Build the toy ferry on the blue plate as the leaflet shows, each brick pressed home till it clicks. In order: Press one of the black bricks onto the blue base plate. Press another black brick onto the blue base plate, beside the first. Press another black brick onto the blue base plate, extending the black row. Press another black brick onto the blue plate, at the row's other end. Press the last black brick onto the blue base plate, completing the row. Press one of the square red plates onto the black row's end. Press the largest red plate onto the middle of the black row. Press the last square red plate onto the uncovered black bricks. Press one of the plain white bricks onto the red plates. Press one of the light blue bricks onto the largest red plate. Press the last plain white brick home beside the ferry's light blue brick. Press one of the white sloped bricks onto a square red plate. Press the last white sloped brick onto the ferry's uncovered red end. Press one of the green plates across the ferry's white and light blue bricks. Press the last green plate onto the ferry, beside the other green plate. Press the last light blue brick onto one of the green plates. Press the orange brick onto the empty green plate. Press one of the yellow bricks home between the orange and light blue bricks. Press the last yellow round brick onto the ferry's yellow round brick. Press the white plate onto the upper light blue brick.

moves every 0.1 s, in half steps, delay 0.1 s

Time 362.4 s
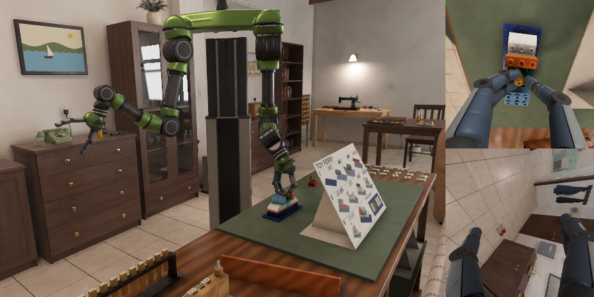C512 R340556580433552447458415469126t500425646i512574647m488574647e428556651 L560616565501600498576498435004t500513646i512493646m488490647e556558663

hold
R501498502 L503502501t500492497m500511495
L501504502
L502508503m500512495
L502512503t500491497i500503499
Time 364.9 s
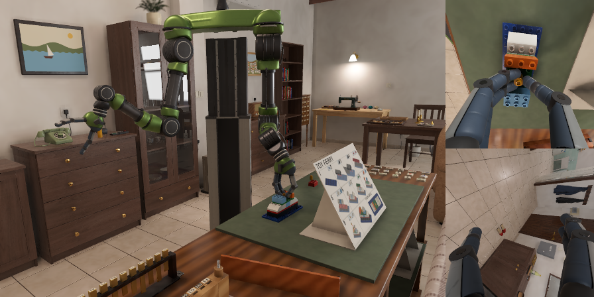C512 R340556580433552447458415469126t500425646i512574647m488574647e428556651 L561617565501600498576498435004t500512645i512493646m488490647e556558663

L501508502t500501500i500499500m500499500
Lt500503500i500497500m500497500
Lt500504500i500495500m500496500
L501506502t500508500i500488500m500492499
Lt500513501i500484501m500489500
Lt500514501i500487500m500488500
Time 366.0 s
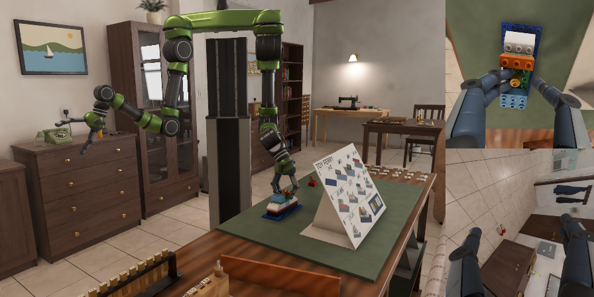C512 R340556580433552447458415469126t500425646i512574647m488574647e428556651 L561618565501600498576498435028t500526646i512481645m488480645e556558663

L499502506i500492503
L501500504i500492503m500492503
L501500504
L501492504
L501476504i500495502m500495502
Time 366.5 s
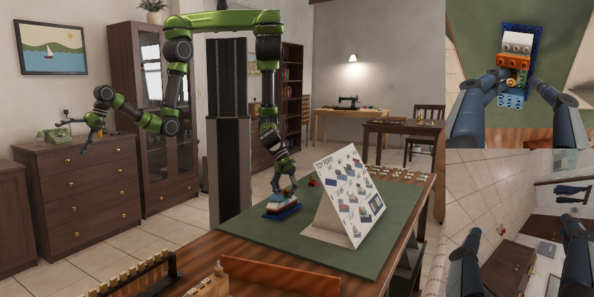C512 R340556580433552447458415469126t500425646i512574647m488574647e428556651 L561617565501600498576498435030t500523645i512476647m488475647e556558663

L510462515502492503500m500497502
L535458534504472509500i500502500m500503500
L560468561509448518500i500505499m500507499
L579484582514430522500i500506498m500507498
L585496595517420522500
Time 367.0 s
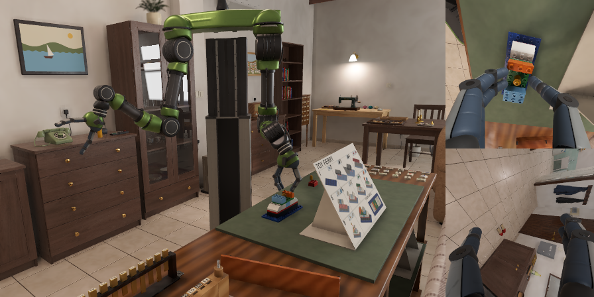C512 R340556580433552447458415469126t500425646i512574647m488574647e428556651 L567610572494600501587505450030t500523645i512475648m488475648e554557666

L586506603519414521500
L584512607518412517500
L578516609519412514500
L576518613521412510500
L572518615521412505500
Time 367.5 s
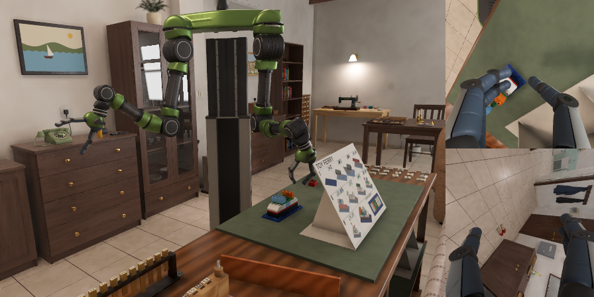C512 R340556580433552447458415469126t500425646i512574647m488574647e428556651 L584612593477597504597522512028t500523645i512478647m488478647e546556668

L569518617521412503500
L565518618522412500500
L560518619522412497500
L559518620522412493500
L555516622522412490500
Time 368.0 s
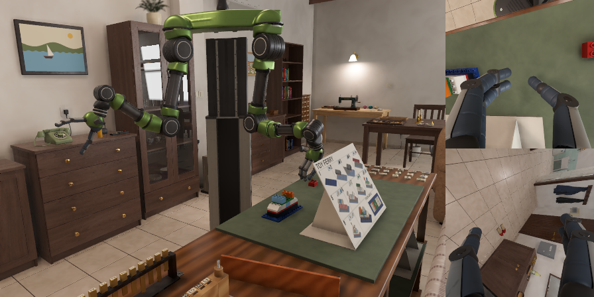C512 R340556580433552447458415469126t500425646i512574647m488574647e428556651 L598615618473596502568518571027t500523645i512478647m488478647e539556664

L553516626521412488500
L550516628523414487500
L548516629523414484500
L543518632524414482500
L541520636525414481500
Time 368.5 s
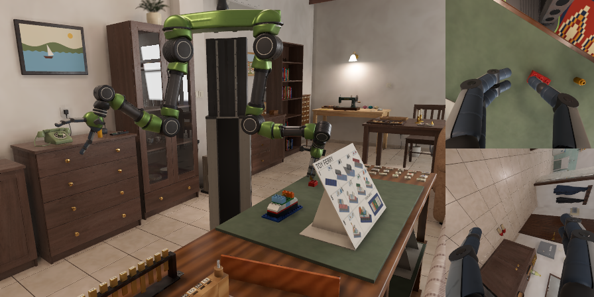C512 R340556580433552447458415469126t500425646i512574647m488574647e428556651 L608619644481598500512502599027t500523645i512478647m488478647e537557656

L539520633524420479500
L533522625523428480500
L526524603519442482500
L517526573514460488500
L512522543509478492500
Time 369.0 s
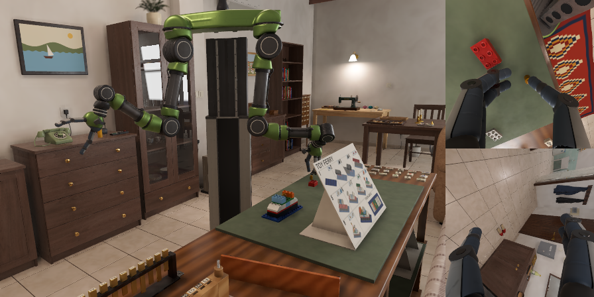C512 R340556580433552447458415469126t500425646i512574647m488574647e428556651 L615623670492599507458490590027t500523645i512478647m488478647e542558650

L506514520505490497500
hold
hold
hold
hold
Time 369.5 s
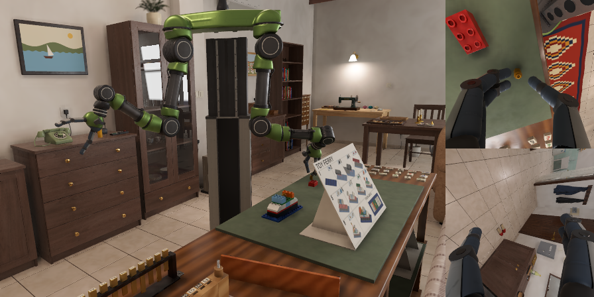C512 R340556580433552447458415469126t500425646i512574647m488574647e428556651 L616626673494599510452488587027t500523645i512478647m488478647e544558650

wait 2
L501512502
L500524500
L501532502
L501528502
L501518502
